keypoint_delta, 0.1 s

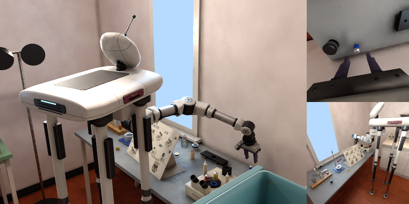R 548 929 1593, 21 96 16, -60 -1 80, 50. Base. Camera 1026, -1 33 94, 100 3 0

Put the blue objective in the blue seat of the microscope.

R504509502503498501502499501 B500500500
